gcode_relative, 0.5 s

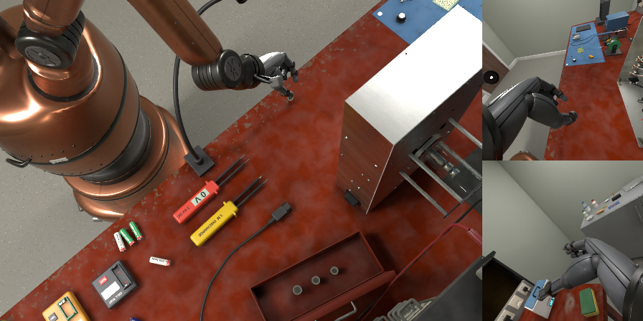R 504 -80 326, 68 73 0, 73 -68 -11, 81, tips 13 -10 103, 18 89 104, 3 90 105, -11 90 102. L 61 643 212, 20 46 -87, 97 -20 12, 15, tips 13 -19 104, 13 -57 104, 5 -36 62, -9 -34 55. Camera 541 716 1102, -32 -17 -93, -9 98 -15

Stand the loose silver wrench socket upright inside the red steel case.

T2 G91 G1 X-25.5 Y-24.0 Z-80.5 A5.1 B4.7 C19.0 S24.3
T2 M100 (thumb) -0.8 19.3 4.1
T2 M100 (index) -2.6 -20.6 4.8
T2 M100 (middle) -0.2 -0.9 2.0
T2 M100 (ring) 0.0 0.0 2.8
